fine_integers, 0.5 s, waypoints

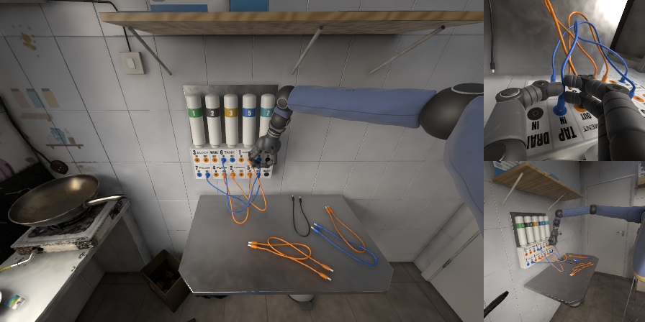R 898 21 294, 7 30 -95, -19 94 28, 0, tips 0 -13 159, 15 8 161, -15 10 159. Base. Head 7 31. Camera 143 7 773, 85 11 -51, 13 -99 0
89819,2147,29447,-2737,29990,4509,0,0,-1280,15936,1517,768,16082,-1517,952,15940,0,0,0,1303,5368

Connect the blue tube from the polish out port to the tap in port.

90640,2103,29480,-2657,29967,4504,1137,0,-1781,15830,1517,1592,15977,-1517,1567,15934,21,2,-3,1290,5379
